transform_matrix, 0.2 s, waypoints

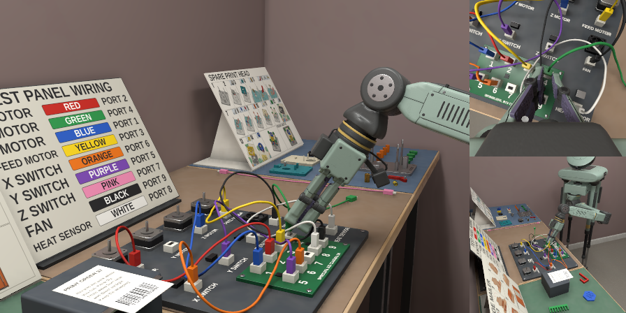R 764 18 914, 49 -20 -85, -37 -93 1, 15. Base. Camera 1065 800 1199, -23 -95 -22, -97 23 0
matrix: 0.794 -0.365 0.485 0.764 -0.308 -0.931 -0.196 0.018 0.523 0.006 -0.852 0.914; gripper: 0.015
base: 0.000 0.000 0.000

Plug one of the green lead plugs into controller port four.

matrix: 0.795 -0.365 0.485 0.763 -0.308 -0.931 -0.196 0.019 0.523 0.007 -0.852 0.907; gripper: 0.008
